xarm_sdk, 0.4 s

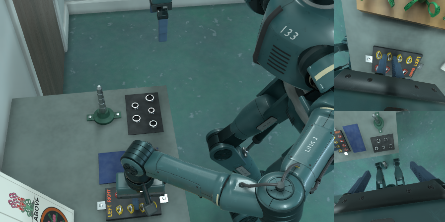R 407 -91 313, 0 0 -100, 0 -100 0, 110. L 516 260 28, 0 0 -100, 99 -12 0, 15. Base. Camera 562 753 978, -14 -63 -77, -98 20 1
right.set_servo_cartesian([406.5, -91.1, 313.0, -180.0, 0.0, 0.0])
right.set_gripper_position(850)
left.set_servo_cartesian([516.3, 259.9, 27.7, 179.9, 0.1, 83.3])
left.set_gripper_position(119)
base.move(0.0, 0.0, 0.0)

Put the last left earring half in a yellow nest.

right.set_servo_cartesian([406.4, -91.2, 313.0, -180.0, 0.0, 0.0])
left.set_servo_cartesian([543.6, 264.4, 41.3, 179.8, 0.1, 83.3])
left.set_gripper_position(96)
base.move(-0.1, 0.0, 0.0)
